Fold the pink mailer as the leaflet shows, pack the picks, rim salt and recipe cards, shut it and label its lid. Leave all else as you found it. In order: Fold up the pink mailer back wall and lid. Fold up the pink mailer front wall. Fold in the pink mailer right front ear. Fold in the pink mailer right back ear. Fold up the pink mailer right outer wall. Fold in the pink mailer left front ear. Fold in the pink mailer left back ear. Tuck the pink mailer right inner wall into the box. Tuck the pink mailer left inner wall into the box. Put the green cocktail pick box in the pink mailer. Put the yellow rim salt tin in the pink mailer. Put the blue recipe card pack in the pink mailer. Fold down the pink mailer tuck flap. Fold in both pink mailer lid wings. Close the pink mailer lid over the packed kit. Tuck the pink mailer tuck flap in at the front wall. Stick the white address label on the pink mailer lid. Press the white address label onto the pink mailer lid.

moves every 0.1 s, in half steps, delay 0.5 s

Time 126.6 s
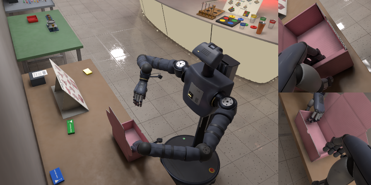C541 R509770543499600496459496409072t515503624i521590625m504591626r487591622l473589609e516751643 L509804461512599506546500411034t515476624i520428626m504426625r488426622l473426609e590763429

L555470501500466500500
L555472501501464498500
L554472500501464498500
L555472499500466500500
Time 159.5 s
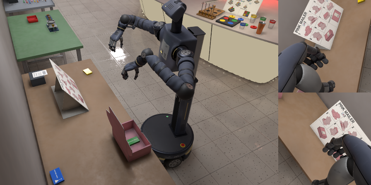C541 R465731646500600500435500424068t515505624i521588626m504588625r488589621l473586610e494714738 L491732553500600499594500466040t515480624i521425626m504425626r488425622l473423609e564707486

hold
R464500520500504500500t500498500i500502500m500502500r500502500l499506498
R428500539500506500500t500492500i500509500m500509500r500508500l500507498
R413500550500508500500m500508500l500507498
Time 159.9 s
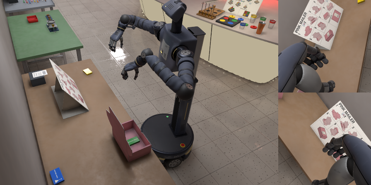C541 R465731646500600500436500423068t515505624i521588626m504588625r488589621l473586610e494714738 L491732553500600499594500466040t515480624i521425626m504425626r488425622l473423609e565707486

R411500549500508500500l499508497
R413500548500508500500r500502500
R416502547500508502500
R416510547500508502500
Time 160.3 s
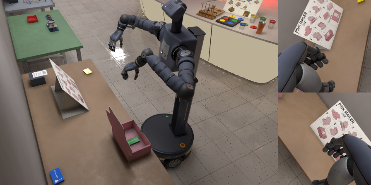C541 R462731647500600500435500424068t515505624i521588626m504588625r488589621l473587610e494714738 L492732552500600499594500466040t515480624i521425626m504425626r488425622l473423609e565707486

R418520545500508500500
R426542541500506500500
R435560537501506502500
R440570534501506502500
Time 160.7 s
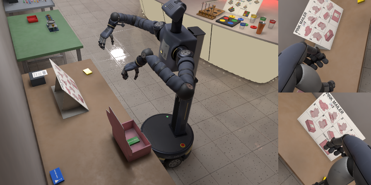C541 R441731659501600500431500428084t515497624i521597626m504596625r488597621l472597606e495715739 L491732553500600499594500466040t515480624i521425626m504425626r488425622l473423609e565707486

R443572531500506502500
R443574531500506502500
R442572533e491516487
R442572533500504500500
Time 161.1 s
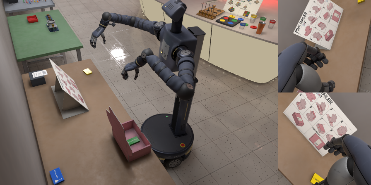C541 R424738668501600500427500432084t515497624i521597626m504596625r488597621l472597606e494718737 L491732553500600499594500466040t515480624i521425626m504425626r488425622l473423609e565707486

R442572533500506500500
R445574529502506500500
R447574530501506502500
R457576524
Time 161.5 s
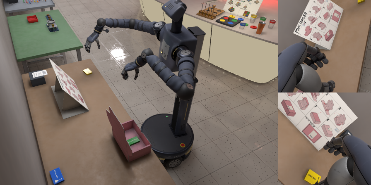C541 R411754675500600500424500435084t515497624i521597626m504596625r488597621l472597606e492722735 L491732553500600499594500466040t515480624i521425626m504425626r488425622l473423609e565707486

R471578515500504502500
R484576506
R495576503
R500576500
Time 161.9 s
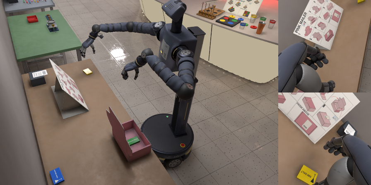C541 R399770682501600500422501437084t515497624i521597626m504596625r488597621l472597606e488728728 L491732553500600499594500466040t515480624i521425626m504425626r488425622l473423609e565707486

R500570500
R500544500
hold
hold
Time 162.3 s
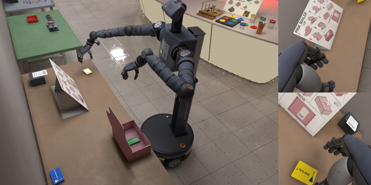C541 R393787685500600500421500439084t515497624i521597626m504596625r488597621l472597606e486734723 L491732553500600499594500466040t515480624i521425626m504425626r488425622l473423609e565707486

hold
hold
R500500500
R498500500
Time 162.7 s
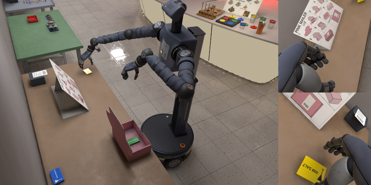C541 R393799685500600500421500439084t515497624i521597626m504596625r488597621l472597606e486739720 L491732553500600499594500466040t515480624i521425626m504425626r488425622l473423609e565707486

hold
hold
hold
R500522502
R500542502500502500500
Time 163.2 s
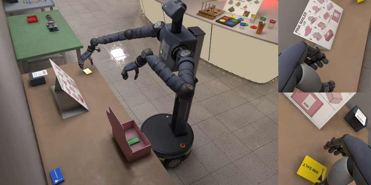C541 R393799685500600500421500439084t515497624i521597626m504596625r488597621l472597606e486738720 L491732553500600499594500466040t515480624i521425626m504425626r488425622l473423609e565707486

R500548500
R499540498e495510486
R500534500
R500528500
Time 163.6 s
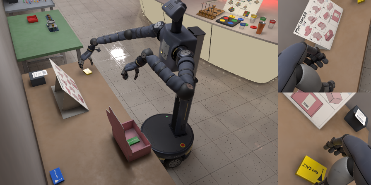C541 R393800685500600500421500439084t515497624i521597626m504596625r488597621l472597606e486739720 L491732553500600499594500466040t515480624i521425626m504425626r488425622l473423609e565707486

R500526500
R500524500
R500516500
hold
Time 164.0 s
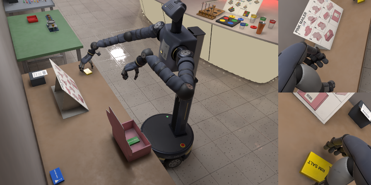C541 R392809685500600500420500440084t515497624i521597626m504596625r488597621l472597606e485742716 L491732553500600499594500466040t515480624i521425626m504425626r488425622l473423609e565707486

hold
Rt500504500i500497500m500496500r500495500l500497501
Rt500505500i500496500m500495500l500496502
Rr500495500l500497501
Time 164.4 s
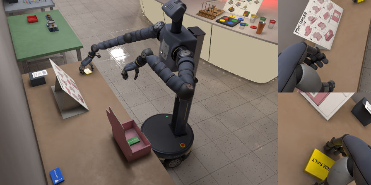C541 R392814685500600500420500440084t515497624i521597626m504596625r488597621l472597606e485744714 L491732553500600499594500466040t515480624i521425626m504425626r488425622l473423609e565707486

Rt500504500i500497500m500495500r500495500l500495502
Rt500504500i500497500m500495500r500495500l500491502
Rt500504500i500497500m500495500r500495500l500491501
Rt500504500i500497500m500495500r500495500
Rt500504500i500497500m500495500r500495500l500496500
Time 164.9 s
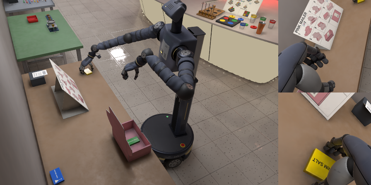C541 R392814685500600500420500440077t515501625i521593626m504593625r488592621l472594607e485744714 L491732553500600499594500466040t515480624i521425626m504425626r488425622l473423609e565707486

Rt500504500i500497500m500495500r500495500l500495500
Rt500504500i500496500m500495500r500495500l500494500
Rt500504500m500495500r500495500l500495500
Rt500504500i500496500m500495500r500495500l500495500
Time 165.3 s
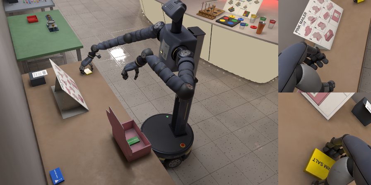C541 R392814685500600500420500440068t515506624i521590626m504588625r488587621l472584609e485744714 L491732553500600499594500466040t515480624i521425626m504425626r488425622l473423609e565707486

Rt500499500i500496500m500495500r500495500l500494500
Rt500499500i500496500m500499500r500501500
Ri500496500m500501500l500495500
Ri500495500l500495500
